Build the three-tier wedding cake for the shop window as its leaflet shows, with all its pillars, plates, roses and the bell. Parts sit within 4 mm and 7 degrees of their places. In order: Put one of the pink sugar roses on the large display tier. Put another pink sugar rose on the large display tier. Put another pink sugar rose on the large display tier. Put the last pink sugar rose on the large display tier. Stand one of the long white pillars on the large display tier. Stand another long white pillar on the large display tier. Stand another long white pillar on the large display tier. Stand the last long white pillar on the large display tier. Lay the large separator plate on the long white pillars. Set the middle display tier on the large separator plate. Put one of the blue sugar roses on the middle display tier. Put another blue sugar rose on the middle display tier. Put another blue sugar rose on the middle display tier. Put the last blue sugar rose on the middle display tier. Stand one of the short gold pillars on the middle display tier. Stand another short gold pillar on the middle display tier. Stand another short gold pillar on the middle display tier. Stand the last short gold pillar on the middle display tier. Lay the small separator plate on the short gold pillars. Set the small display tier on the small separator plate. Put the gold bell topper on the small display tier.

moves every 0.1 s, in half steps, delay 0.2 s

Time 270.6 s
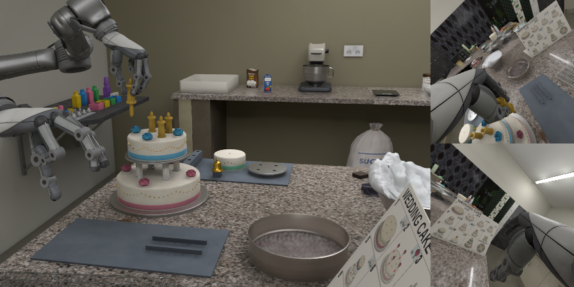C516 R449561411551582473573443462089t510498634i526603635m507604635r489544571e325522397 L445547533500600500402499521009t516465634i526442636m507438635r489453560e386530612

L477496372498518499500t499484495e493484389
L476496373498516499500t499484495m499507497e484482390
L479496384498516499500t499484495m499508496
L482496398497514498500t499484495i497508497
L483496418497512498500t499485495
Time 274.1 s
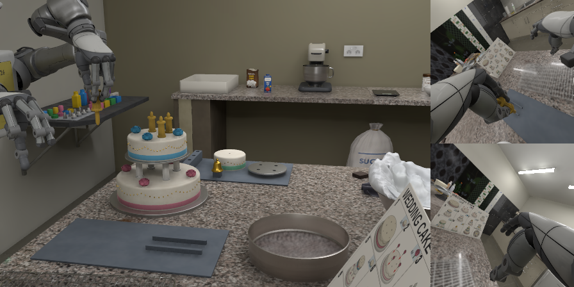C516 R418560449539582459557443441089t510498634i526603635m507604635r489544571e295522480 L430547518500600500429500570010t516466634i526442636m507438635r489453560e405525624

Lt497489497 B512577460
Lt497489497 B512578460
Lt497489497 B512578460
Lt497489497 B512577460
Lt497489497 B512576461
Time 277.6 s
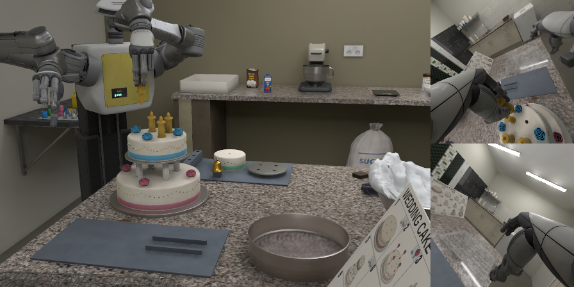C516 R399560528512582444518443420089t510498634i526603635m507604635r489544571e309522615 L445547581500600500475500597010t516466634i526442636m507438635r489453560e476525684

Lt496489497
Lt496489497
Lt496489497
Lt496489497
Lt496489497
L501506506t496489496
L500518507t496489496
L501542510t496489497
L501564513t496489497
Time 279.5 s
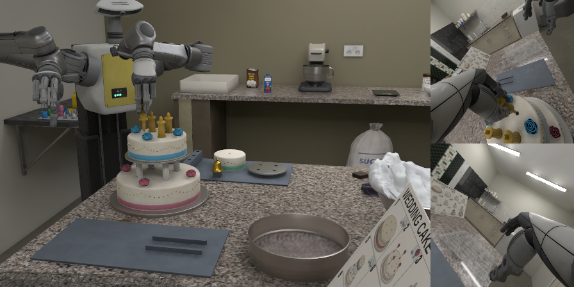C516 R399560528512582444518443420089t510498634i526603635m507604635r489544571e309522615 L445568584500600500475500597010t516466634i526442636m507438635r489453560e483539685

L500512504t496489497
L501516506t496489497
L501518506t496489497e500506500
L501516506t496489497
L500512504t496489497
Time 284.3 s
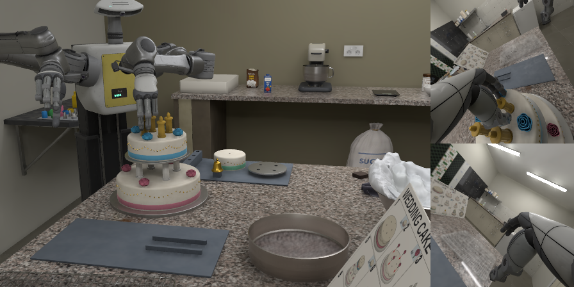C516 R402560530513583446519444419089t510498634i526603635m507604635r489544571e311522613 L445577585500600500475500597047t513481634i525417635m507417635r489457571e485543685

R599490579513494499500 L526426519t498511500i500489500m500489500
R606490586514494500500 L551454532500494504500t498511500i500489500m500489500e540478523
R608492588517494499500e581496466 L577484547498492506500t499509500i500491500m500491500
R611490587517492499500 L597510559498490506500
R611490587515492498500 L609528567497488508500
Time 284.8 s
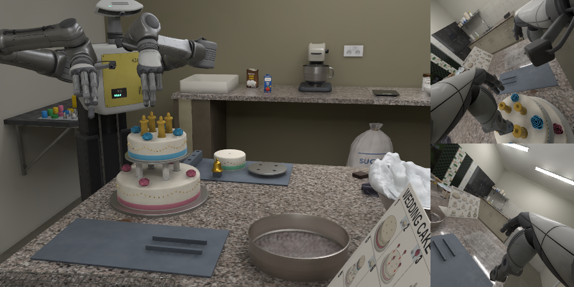C516 R424559549516588456522454414089t510498634i526603635m507604635r489544571e326523606 L453561589498600499472500596082t511498634i526400635m507400635r489457571e493536690

R608494588515494498500 L613544572499488509500
R606496586517494499500 L611552571500488507500
R606500586517494499500 L610556570500488507500
R606502586515492498500 L609558567497488508500e571554586
R606510586515492498500 L611560568497488508500e565548588
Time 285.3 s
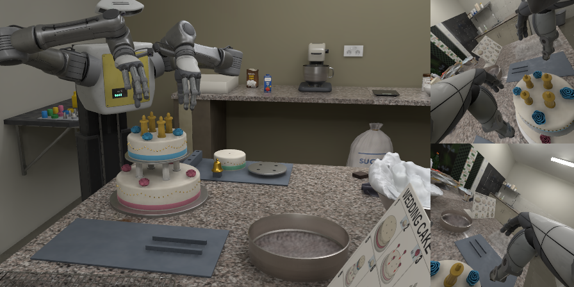C516 R453558572519594471526467409089t510498634i526603635m507604635r489544571e352522600 L480570606492600496462501592089t510502634i526396635m507397635r489456571e517550709

R604518585515492498500 L610558570498488506500
R598542581514494500500 L610556570500488507500
R592562575513494499500 L609556567499488509500
R590576571514494497500 L609558567497488508500
R588580570514494497500 L609556567498488506500
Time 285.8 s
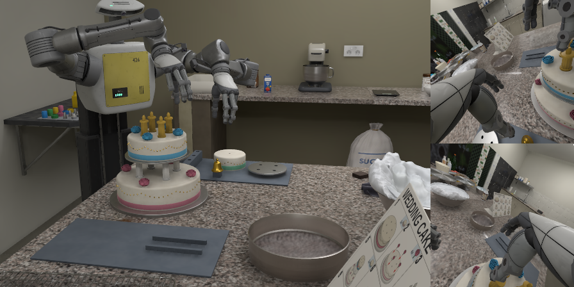C516 R480565594521597485532479407089t510498634i526603635m507604635r489544571e379526601 L508585623486599492452500588089t510502634i526396635m507397635r489456571e531562734

R585580571513494499500 L608556569498488506500e523526586
R585580571511496498500 L608556569497488508500e518522583
R585582571512496496500 L609556567497488508500e513522577
R585582568514494497500 L606554565498488506500e506522568
R584582565514494497500 L595552560497488505500e503520554
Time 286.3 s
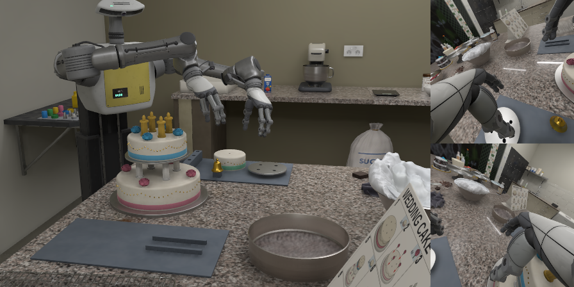C516 R503586613522598498535490407089t510498634i526603635m507604635r489544571e402539608 L537600641480597488443498582089t510502634i526396635m507397635r489456571e537569758

R582580564512494496500 L579548550497490505500e500518545
R575576562512496496500 L557550536498492503500
R562570551509496496500 L539548525
R544564535507496497500 L520538513500498500500
R527556522 L507524507
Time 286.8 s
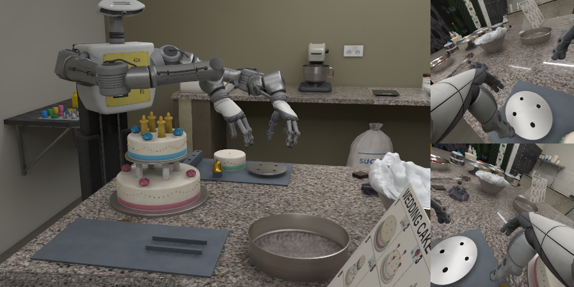C516 R524607631522597511540501408089t510498634i526603635m507604635r489544571e421553621 L558615654476596484437497577089t510502634i525396635m507397635r489456571e537574769

R512542510502500497500
R504526505 L497500501
R499510502
hold
hold
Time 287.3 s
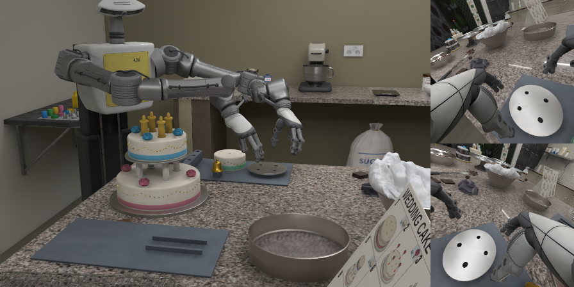C516 R530619636523596514541503409089t510498634i526603635m507604635r489544571e425559625 L560619655476596484436497577089t510502634i525396635m507397635r489456571e536576770

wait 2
R497498498 L496496500
R495498497 L495496497
hold
L496498500
hold
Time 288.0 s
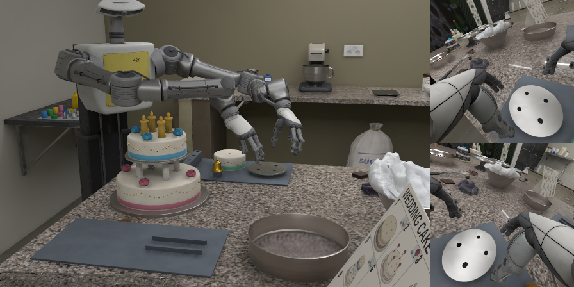C516 R530619636524596514541503409089t510498634i526603635m507604635r489544571e425559625 L560619654476596484436497577089t510502634i526396635m507397635r489456571e536576770

hold
R497512501 L496514500
R496530500 L495530497
R496542500 L495544497
R496544500 L495548497
R496542500 L496546500
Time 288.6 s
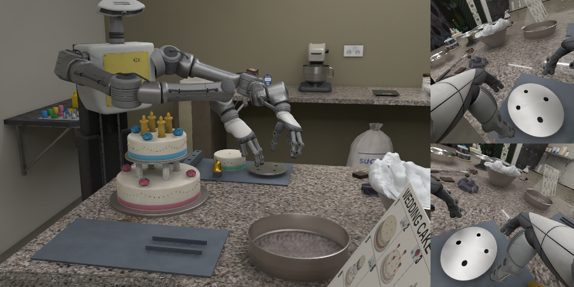C516 R530625636523596514541503409089t510498634i526603635m507604635r489544571e425561625 L560625654476596484436497577089t510502634i526396635m507397635r489456571e535579769

R494538501 L496538502
R496528502 L496526502
R497516501 L497516501501498498500
R497506501 L496504500
R501500503 L492500497
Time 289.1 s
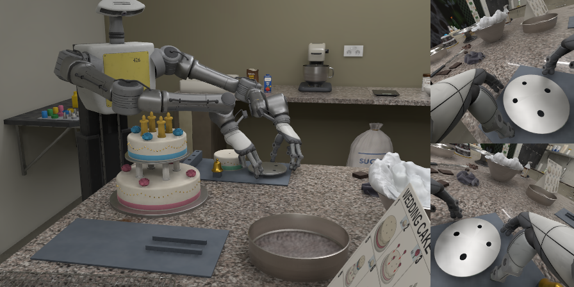C516 R530634636523596514541503409089t510498634i526603635m507604635r489544571e425566627 L560634654477596485436497577089t510502634i525396635m507397635r489456571e533584768

R506498506 L489496495
R509498508 L485496493
R509496508 L485496493
R509496508 L485498493
R507498507 L487498494
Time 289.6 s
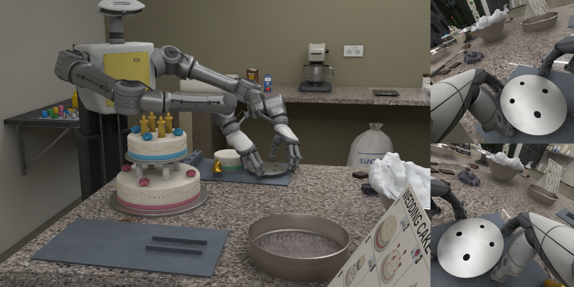C516 R532634637523596513541503409089t510498634i526603635m507604635r489544571e427566629 L558634653477596485435497576089t510502634i526396635m507397635r489456571e533584768

R504498505 L487498494
Li501501501
R501496503 Lt500498500i501502501
R501494503t500503501i501497501 L492494497t500497500i501503501
R500490504i501496501 L492490497i501504501
R500484504e501504503 L492484497
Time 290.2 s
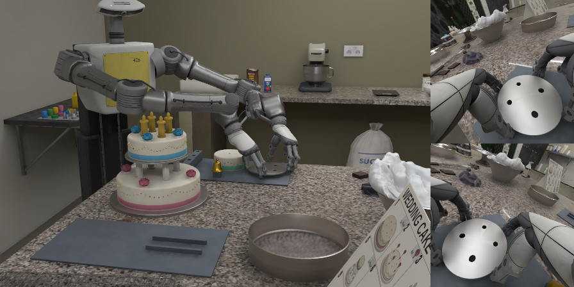C516 R533634637523596513541503409092t510496633i525606635m507604635r489544571e428566630 L556634652477596485436497576092t510503633i525394635m507396635r489456571e533585767

R500478504i501497500m500499500 L492480497t501496501i501505501e504488493
R498474503t500507501i501496501m500497500r500500499 L492474497
R500470504t500511501i501494501m500495500r500500497 L494472498t501495501i502505500
R500472504t500512501i501493501m500495500 L494474498
R501474503t500509501m500497500r500500497 L492476497i502506501
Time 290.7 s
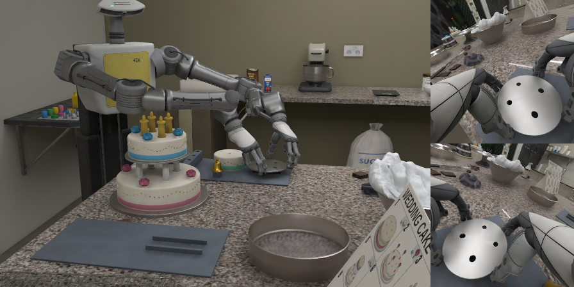C516 R533630637523596513541503409091t510497634i525606635m507602635r489544571e428564629 L556630652477596485436497576092t510503633i525395635m507396635r489456571e534582767

R501480503t499505500i501495501m500500501r500500497 L492478497t501495501
R501484503501500498500t499503500m500502500r500500497 L492484497
Rt499502500i501496501m500503500r500501497 L492490497t501495501i502508501
Rt499502501i501496501
Rt499502501i501497501m500502500r500501501 Lt501494501
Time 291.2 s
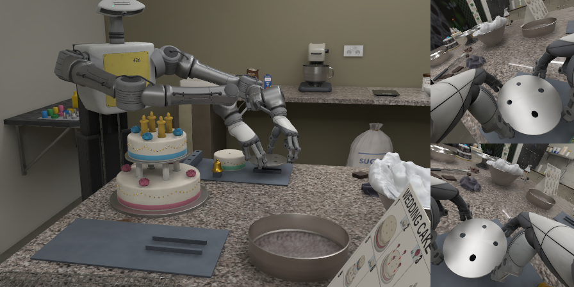C516 R533626638524596514541503409089t510498634i525607635m507600636r489544566e427562628 L557626652477596485435497576091t510503634i526394635m507396635r489456571e535580767

Rr500500502 Li501508501
Rt500506501i501496501m500499500
R498490503t500511501i501494501m500497500 L492492497t501493501
R498482503t500516501i501491501m500494500r500501498 L490482496
R494466501t500515501r500501497 L486468496t501492501
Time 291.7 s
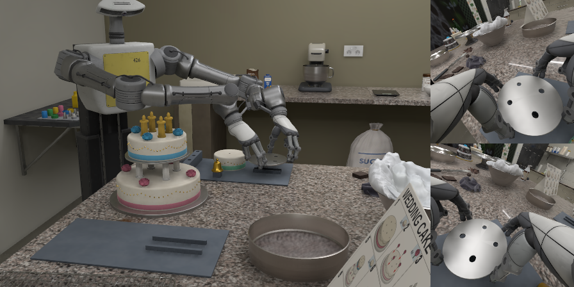C516 R533625638524596514541503409091t510497634i524606635m507601635r489545566e427562628 L557625652477596485435497576091t510503634i526395635m507396635r489456571e535580767

R491454499t499511501i501492501m500498500 L483456494
R481444493t499506500i501493501m500502500r500501497 L473446487i501509502
R471438486t499504500i501495501m500504500 L462440481
R461440480500502500500t498502500m500504500r500500499 L453442473500504500500i501510502
R451446476t499502500i502496501m500503500r500499501 L445446467t501492501
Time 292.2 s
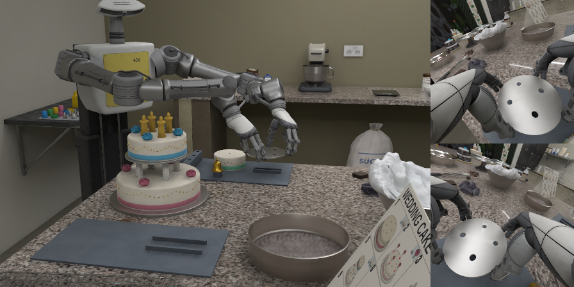C516 R531616636524596513541503409087t510499634i524607635m507598635r489546562e424556623 L554616650477596485435497576090t510502634i526395635m507396635r489456571e536575766

R448452474t499502500m500502500r500499503 L440452467
R446452473502502501500t499502500i502497501r500499504e456486465 L439452466499502502500i500510501e499482461
R446452473t499501500m500501500r500499504 L439454466499504502500
R446454473t499501501m500501500r500499503 L439452466
R446454473500502500500t499501501r500499503 L439454466t501491501
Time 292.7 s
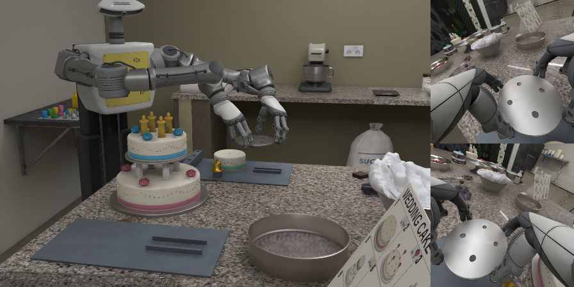C516 R518603629524596513539503408091t510497633i525607635m507602635r489545565e412550614 L542603643477596485437497577090t510503634i526396636m507396635r489456571e536571758

R446452473t499503501 L439454466500502500500
R446452473t500508501i501495501m500498500 L439452466500504500500
R444452472t500514501i501492501m500495500r500501498 L439452466t501490502
R444454472500502500500t500520501i501488502m500492500r500500497 L439454466
R446454473t499517501m500494500r500500497 L439454466
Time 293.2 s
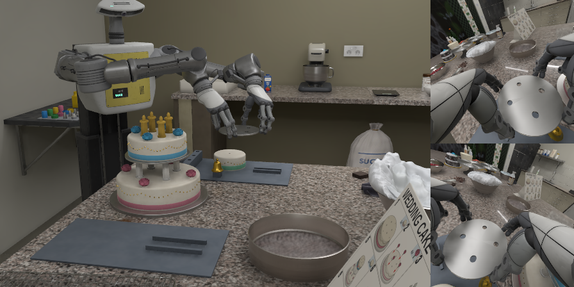C516 R504592621524596513538503407091t510497634i524607635m507601635r489544569e399543606 L528592634477596485438497578090t510503633i525396635m507396635r489456571e535566747

R446452473t499512501i501490502m500498500r500500497 L439454466499504502500t502490501
R446452473t499507500i501491501m500502500r500501497 L439454469t501495501i501507501m500501500
R446454473502502501500t498504500i501492501m500504500r500501497 L438454467500504500500t500494501i501505501m500504501r500500499e483468449
R448454474t498503500i501493501m500504500r500501498 L439454469t500491501i500506501m500505500r500500497
R448454474500502500500t499503500i501495501m500504500r500501500 L440452467t500490501i500505501
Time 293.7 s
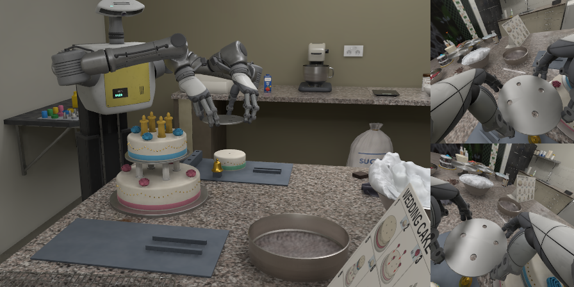C516 R490581612524596512537502407086t510499634i525607635m507596635r489545564e385537601 L515581626476596486439497579090t510502634i525395635m507397635r489456571e531560735

R448454474t499503500r500500502 L440454467499504502500t500491501r500500497
R445454475t499502500r500499503 L440454467t500494501i501505501r500500497
R445454475500502500500t499502500i502495501m500501500r500499504 L439456469t500496501i501504501m500499501r500500497
R445456475t499502500m500501500 L439456469498502499500t500497500m500498500r500500497
R444460472t499502501r500499503 L440460467t500497500i501503500m500498500r500499498
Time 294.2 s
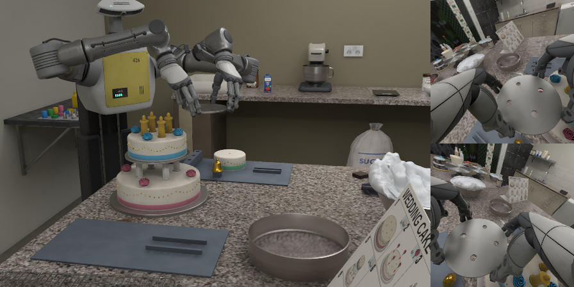C516 R477570604525596512535503406091t510497633i524608635m507601635r489545565e370531599 L501570617476596487441496581088t510502634i524395635m507401635r489456567e526553722

R443466471502500501500t499502501i501496501 L437466465t500493501i501505501m500500499
R438474470502502501500r500500502 L433474464499502502500t500492501m500501500r500499499
R437482469500502500500t500504500i501495501r500500501 L431484463499504502500t500494501i501503501r500499499
R437488469t500508501i501492502m500498500r500500499 L431490463t499496500m500499500
R437494469500502500500t500510501i501490502m500496500r500500497 L431494463498502499500t499497500r500500501
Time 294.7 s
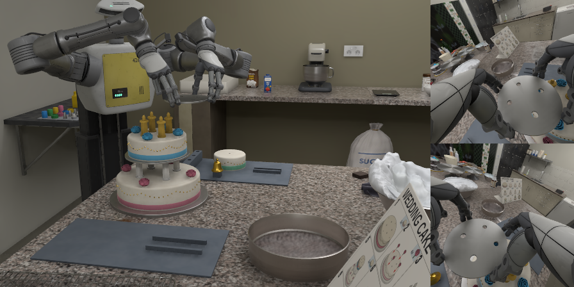C516 R461562595525596512533503406092t510497634i524608635m507601635r489544569e354528599 L486562607475596487442496582089t510502634i524395635m507400635r489455564e517547710

R438500470t499508501i501492501m500497500 L433500464t499497500e457488456
R446510473t499506500i501493501m500499500r500500497 L439510469497502501500t499497500i502503500r500501502
R455518478500500500500t499504500i502494501m500502500r500501497 L450518475t499497500m500499500r500501502
R468524487500502500500t499503500r500501498 L464524482499502502500t499498500r500501502
R481524493t499503500i502495501m500502500r500501501 L474524488t499498501i501502501r500500502
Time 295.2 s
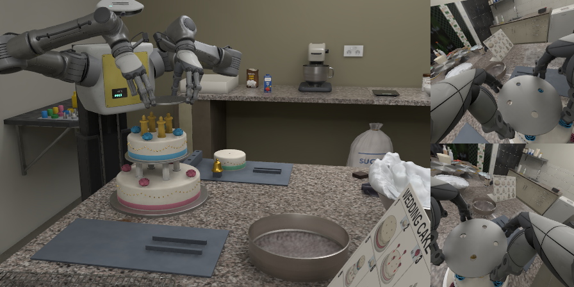C516 R446563586525596511531503405089t510498634i524607635m507598635r489544565e338529601 L470563598476596487444497583090t510503633i524394635m507399635r489456565e507546700

R491518499t499502500m500502500r500500502 L484520495t499498501r500500502
R494512501t499502501i501496501r500499503 L489512498t500498501r500500502
Rt499502501r500499503 Lt500496500
Rt500503501 L494500501t500490501i501505500m500502500r500500499
Rt500505500i501495501r500500502 Lt500486502i501507501m500505501r500500497
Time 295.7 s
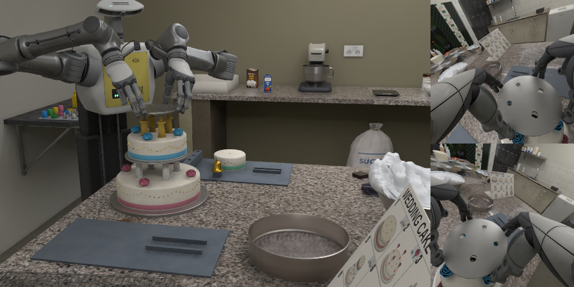C516 R441568583525596511530503405092t510496633i525607635m507601635r489544566e334530602 L466568595475596487444497583092t510505634i525394636m507398635r489456568e505548698

R503498507t500509501i501492501m500497500r500500499 Lt500488502
Rt500510501i501491502r500500497 L498500503t500493501i501505501m500501500r500500497
R504504509500500500500t499506501i501492502m500498500 L500506504499502502500t499496501i501505501m500497500r500499497
R505512510498502499500t499504500i501493501r500500497 L500514504497504501500t499498500i501504501r500499498
R505514510t499503500i501494501m500502500r500501499 L500516504t499498500m500497500r500499500
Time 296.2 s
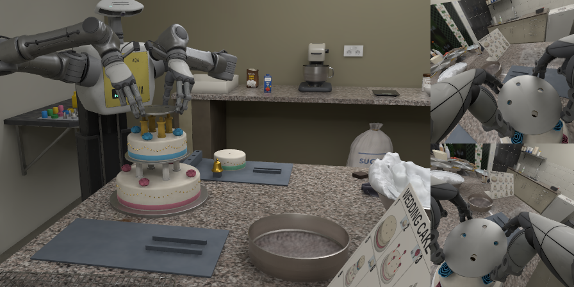C516 R441568583525596511530503405089t510498634i525608635m507599635r489544566e334530602 L466568595475596487445497583088t510502634i525394635m507402636r489456565e505549698

R505514508t499503500i501495501r500501500 L498514503t500494501i501505501m500500499r500500502
R503512507500500500500t499503500r500500502 L496512502t500489501i501507501m500502500r500499500
R501512506t499502501m500501500 L496512502t500489501r500499498
R501510506t499502501i501495501r500499503 L496512502t500490501
R503510507t499502501m500501500 L496510502t499493501i501506501r500499497
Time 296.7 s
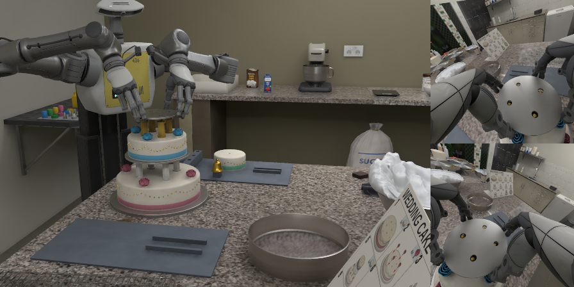C516 R442572584525596510529502404091t510497633i524608635m507601635r489544566e334532601 L466572595475596487446498584089t510503634i525394635m507401635r489455564e506552699

R503508507t500504500r500500502 L496510502t499495501i500504501m500499500r500500499
R503506507t500509501i501492502m500498500r500501500 L496508502t499496501m500498500r500501501
R501504506t500513501i501490502m500495500r500500497 Lt500496501i501503501r500501503
Rt499511501i501491501r500500497 Lt500494501i501504501r500501503
R502500504t499508501m500498500r500500497 Lt500489501i501507501m500502500r500500501
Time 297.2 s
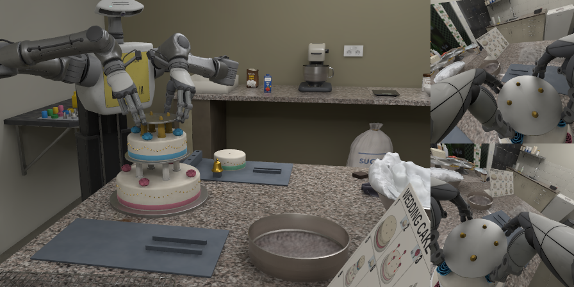C516 R442575584525596510529502404090t510498634i524608635m507600635r489544568e334533601 L466575595475596487446498584090t510504634i525394635m507400636r489454562e506554699

Rt499505500i501493501m500502500r500501497 Lt500486501i501509501m500504500r500500498
Rt499503500i502494501m500503500 Lt500486501
R499500502t499503500i502495501m500503500r500501500 L499500502t500488501i501508501r500499497
R496500500t499502500m500502500r500500502 L502500501t499492501i501506501m500499500
R492500497t499502500m500502500r500499503 L504500500t499495501i500505501m500497500
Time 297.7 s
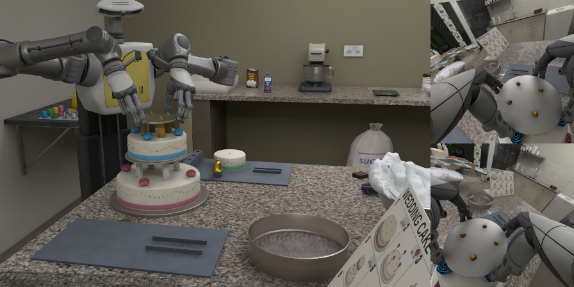C516 R442575584525596510529502404090t510497633i525607635m507599635r489545563e334533601 L466575595475596487446498584087t510502634i525395635m507403636r489455562e506554699

R489498498t499502500i500496501r500499503 L506500502t499497501i500503501m500496500r500500501
R488498497r500499503 L508500505t499498500r500501503
R488498497 L512498508r500501504
R487494499t500499500m500502500r500499504 L515496510t500495500i500502500m500501500r500501503
R487490499 L514492511t500502499i500498499m500497500r500501506
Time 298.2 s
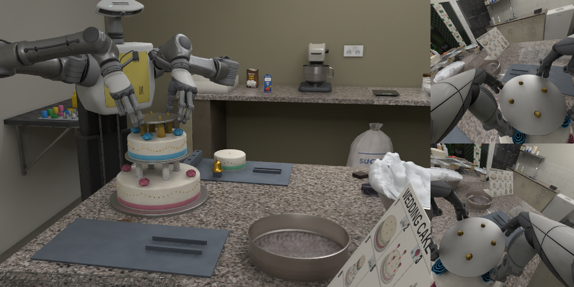C516 R439575582525596510529502404087t510499634i526603636m507601635r489544567e331533602 L468576595475596487446498584085t510500635i526398636m507400636r489454563e507554700

R488486500i500501500m500502500r500500503 L511486509i500498499r500501506
R493480500 L507480507r500501505
R494474501 L504474505r500501503
R499480502 L502480504
R501490503
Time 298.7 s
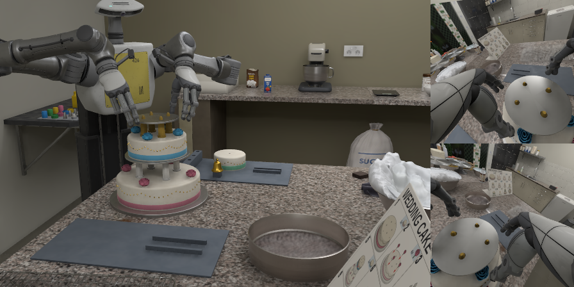C516 R437572581525596510529502404089t510498634i526604636m507604635r489544571e329531603 L471573597475596486446498584088t510501634i526397635m507397636r489456571e509552701

hold
hold
R501494503 L501496506
R501490506 L503492507
R503484507 L503484507
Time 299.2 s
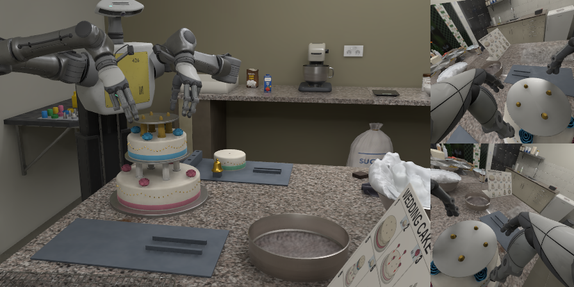C516 R437571581525596510529502404090t510498634i526604636m507604635r489544571e329531603 L471571597475596486446498584089t510502634i526396635m507397636r489457572e509552701

R503480507 L501478506
R501478503 L501478503
R501482503 L499484502
R501488503 L499490502
hold
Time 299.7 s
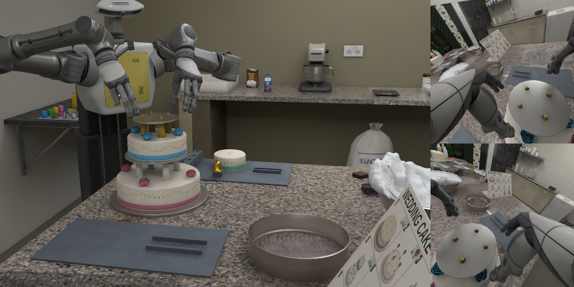C516 R437566581525596510529502404090t510498634i526604636m507604635r489544571e330529603 L472567597475596486446498584089t510502634i526396635m507397636r489457572e509549701

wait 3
R500498504 L500498504
R501498506 L502498508
R503498507
hold
hold
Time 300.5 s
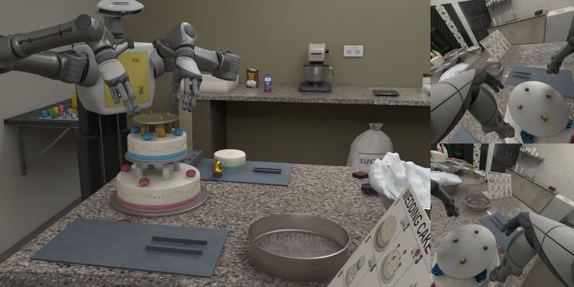C516 R437566582525596510529502404090t510498634i526604636m507604635r489544571e330529603 L472566597475596486446498584089t510502634i526396635m507397636r489457572e509549701

hold
hold
Rt499497500i500505498m500502499
Rt498485497i500518492m500512495r499499511
Rt496473490i499529484m500523489r497522540
Rt497469483i499527483m500531483r496569547
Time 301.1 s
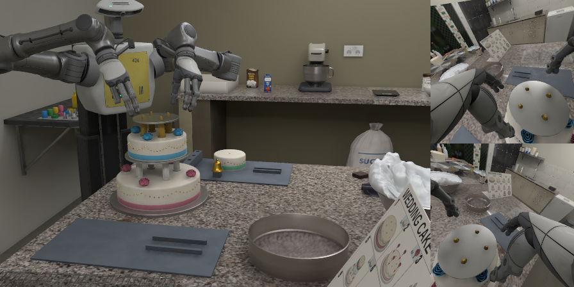C516 R437566582525596510529502404099t509493633i526610633m507607634r489543574e330529603 L472566597475596486446498584089t510502634i526396635m507397636r489457572e509549701

Rt498477485i499522484m500527482r498594525
Rt499488490i500512490r501573500
Rm499508494r503534489
Rm499503498r502514492
Rt500499498
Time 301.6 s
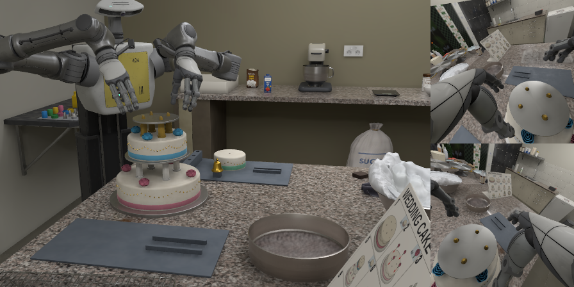C516 R437566582525596510529502404104t506462616i525642612m507642613r487635613e330529603 L472566597475596486446498584089t510502634i526396635m507397636r489457572e509549701

Ri500498502m500498502r501502500 L501498506
R507496512499498502500t500503501i500495505m500494505r500494506 L508496510500498500500
R515494521499496502500t501507504i500492508m500491508r500490509 L518492516499498497500
R532492539498492503500t500507507i500490509m500489509 L537488531497496493500
R550490556497490505500i500494505m500495504r500495504 L558486546496492491500
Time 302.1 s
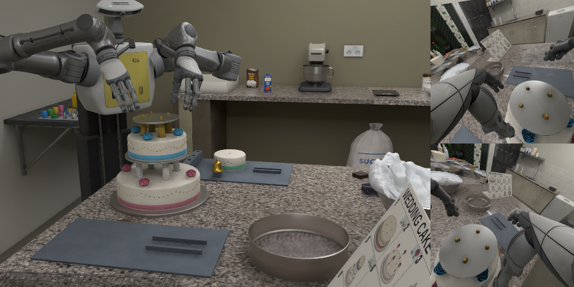C516 R439566583524596510531502405104t506464617i525638616m506638617r488637615e332529602 L473566598476596486445498584089t510502634i526396635m507397636r489457572e510549703

R569488577496486507500t500504505i500495504m500495504r500496503 L580488560496490488500
R582490590494482506500t500504503i500499501m501500500 L595492570495488485500e557500567
R589496599493478507500t499508504i500496502m500498501 L604494578495486482500
R588504601495478508500t500501501i500499501m500499501 L605494581493486481500
R586520600496480507500t499502501i500497502m500499501 L603494580495488482500
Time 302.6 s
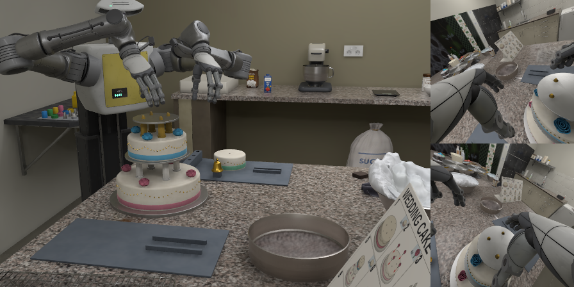C516 R456564603518598509543500410104t507472625i525630623m507631623r488630620e352528599 L495564613489597480438509578089t510502634i526396635m507397636r489457572e523550718

R585536597494480506500t499495497i500501500 L604494578495488482500
R583550593494480506500t500499499i500499500 L604494578495486482500e541504588
R578562590496482507500t499504502i500497501m500498500 L606494579495486482500e538498593
R576566589497482505500t500500501i500501500m500501500 L604494578495486482500e532498591
R577568587495482504500m500500501 L604494578495486482500
